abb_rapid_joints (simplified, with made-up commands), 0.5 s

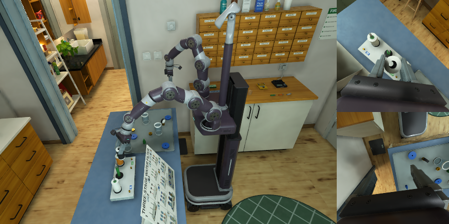R joints 37 0 13 117 0 50 -38, 300 -369 301, 0 0 -100, 0 100 0, 94. L joints 9 48 -2 81 -30 27 -130, 643 336 230, 42 30 -85, 58 -81 0, 42. Torso joints 804. Base. Camera 308 1186 1111, 2 -81 -59, -100 2 -6
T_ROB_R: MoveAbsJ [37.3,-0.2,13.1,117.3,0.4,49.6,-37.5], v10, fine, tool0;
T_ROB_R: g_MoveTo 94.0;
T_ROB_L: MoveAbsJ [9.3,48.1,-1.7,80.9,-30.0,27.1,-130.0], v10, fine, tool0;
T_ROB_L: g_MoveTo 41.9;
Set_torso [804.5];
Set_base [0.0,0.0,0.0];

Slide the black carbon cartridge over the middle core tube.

T_ROB_R: MoveAbsJ [37.3,-0.2,13.1,117.3,0.3,49.6,-37.5], v10, fine, tool0;
T_ROB_L: MoveAbsJ [12.6,57.2,-5.7,66.9,-23.4,34.7,-138.6], v150, fine, tool0;
T_ROB_L: g_MoveTo 35.1;
Set_base [0.1,0.0,0.0];
